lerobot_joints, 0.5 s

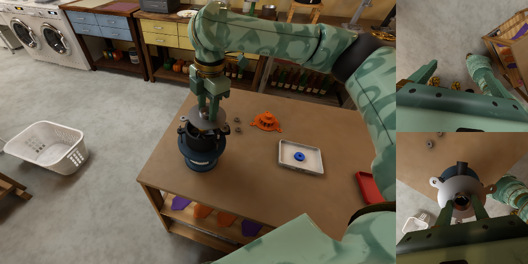R joints 95 44 -83 106 133 -119 3, 454 -199 248, 0 0 -100, -99 -16 0, 43. L joints 131 71 -107 104 154 -132 81, 405 402 357, 0 0 -100, 0 -100 0, 110. Torso joints 388. Base. Head -23 48. Camera 123 -30 573, 61 -26 -75, -39 -92 0
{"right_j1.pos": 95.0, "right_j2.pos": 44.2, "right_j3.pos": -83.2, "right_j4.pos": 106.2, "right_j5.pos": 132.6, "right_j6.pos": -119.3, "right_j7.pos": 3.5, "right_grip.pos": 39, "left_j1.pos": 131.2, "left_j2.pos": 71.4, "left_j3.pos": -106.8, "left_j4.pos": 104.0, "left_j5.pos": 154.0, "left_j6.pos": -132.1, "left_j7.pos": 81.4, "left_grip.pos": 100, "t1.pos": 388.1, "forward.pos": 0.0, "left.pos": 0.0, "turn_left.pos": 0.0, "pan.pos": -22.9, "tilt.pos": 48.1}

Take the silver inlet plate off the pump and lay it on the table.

{"right_j1.pos": 96.6, "right_j2.pos": 65.1, "right_j3.pos": -82.6, "right_j4.pos": 125.9, "right_j5.pos": 136.7, "right_j6.pos": -119.7, "right_j7.pos": 2.9, "right_grip.pos": 30, "left_j1.pos": 131.1, "left_j2.pos": 71.4, "left_j3.pos": -106.8, "left_j4.pos": 104.0, "left_j5.pos": 154.0, "left_j6.pos": -132.1, "left_j7.pos": 81.3, "left_grip.pos": 100, "t1.pos": 388.2, "forward.pos": -0.1, "left.pos": -0.1, "turn_left.pos": 0.0, "pan.pos": -22.9, "tilt.pos": 48.1}
